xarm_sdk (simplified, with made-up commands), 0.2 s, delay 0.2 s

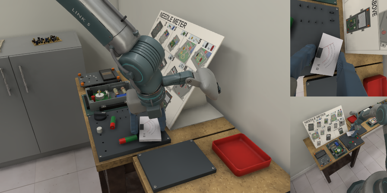R 602 -335 26, 34 20 -92, 82 -54 18, 63. Base. Camera 282 -766 431, 46 73 -50, 84 -55 -3
arm.set_servo_cartesian([601.8, -334.5, 25.6, 168.7, -20.1, 60.9])
arm.set_gripper_position(591)
base.move(0.0, 0.0, 0.0)

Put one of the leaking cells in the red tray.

arm.set_servo_cartesian([602.8, -332.2, 39.3, 168.6, -19.6, 61.2])
base.move(0.0, 0.1, 0.0)
